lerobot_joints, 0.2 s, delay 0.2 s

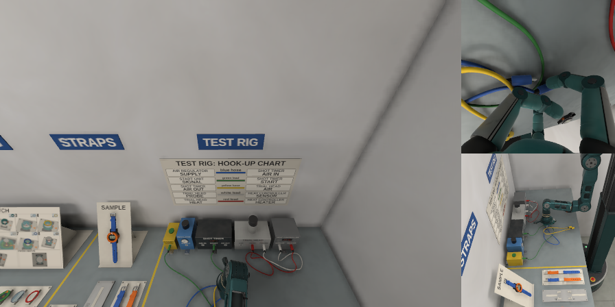R joints 5 -7 105 19 -93 103, 330 -34 802, -10 -33 -94, -26 -90 35, 34, tips 0 30 106, 20 12 137, -20 12 137. Torso joints 753. Base. Head 0 33. Camera 119 0 1668, 84 0 -55, 0 -100 0
{"j1.pos": 4.8, "j2.pos": -7.3, "j3.pos": 104.6, "j4.pos": 19.4, "j5.pos": -93.0, "j6.pos": 103.3, "grip.pos": 23, "thumb_x.pos": 0.0, "thumb_y.pos": 29.7, "thumb_z.pos": 106.3, "index_x.pos": 20.3, "index_y.pos": 11.7, "index_z.pos": 136.6, "middle_x.pos": -20.2, "middle_y.pos": 11.7, "middle_z.pos": 136.8, "t1.pos": 752.9, "forward.pos": 0.0, "left.pos": 0.0, "turn_left.pos": 0.0, "pan.pos": 0.0, "tilt.pos": 33.2}

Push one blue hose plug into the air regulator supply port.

{"j1.pos": 4.6, "j2.pos": -7.4, "j3.pos": 104.2, "j4.pos": 19.4, "j5.pos": -92.5, "j6.pos": 103.1, "grip.pos": 23, "thumb_x.pos": 0.0, "thumb_y.pos": 29.9, "thumb_z.pos": 106.9, "index_x.pos": 20.8, "index_y.pos": 12.0, "index_z.pos": 137.3, "middle_x.pos": -20.9, "middle_y.pos": 12.5, "middle_z.pos": 137.4, "t1.pos": 752.9, "forward.pos": 0.0, "left.pos": 0.0, "turn_left.pos": 0.0, "pan.pos": -0.1, "tilt.pos": 33.2}
